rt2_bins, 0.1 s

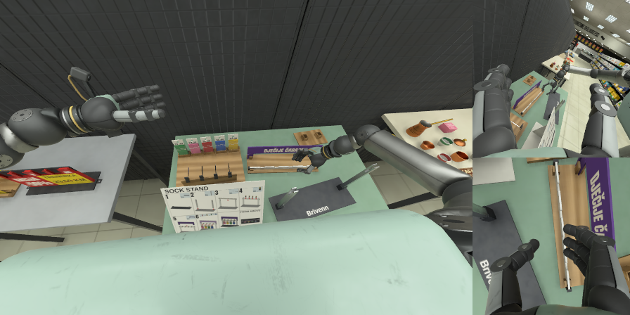R 471 -362 156, 16 44 -89, 99 -11 12, 39, tips 0 -29 144, 23 28 147, 0 28 146, -23 28 147. L 456 162 596, 29 -95 -7, -88 -29 38, 126, tips 0 76 145, 23 -74 147, 0 -74 147, -23 -74 147. Base. Head -6 59. Camera 123 -1 866, 51 -6 -86, -10 -99 0

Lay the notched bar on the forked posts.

0 128 127 128 128 128 128 174 128 128 128 128 128 128 128 128 128 128 128 128 128 127 128 128 128 128 0 128 128 128 128 128 128 128 128 128 128 128 128 128 127 128 128 128
